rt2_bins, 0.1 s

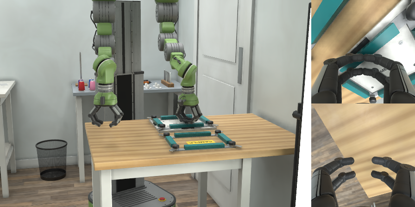R 505 -423 72, -1 0 -100, 69 73 0, 37, tips 18 -26 130, 18 26 131, -18 26 131, -18 -26 130. L 538 -2 30, -3 8 -100, -92 -39 0, 0, tips 18 7 128, 18 -5 127, -18 -6 129, -18 6 128. Base. Camera 1958 -1178 509, -80 56 -20, 57 82 0

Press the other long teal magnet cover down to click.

0 128 128 128 128 128 128 180 128 128 128 128 128 128 128 128 128 128 128 128 128 128 128 128 128 128 255 128 133 131 128 120 132 128 119 133 128 136 133 128 128 128
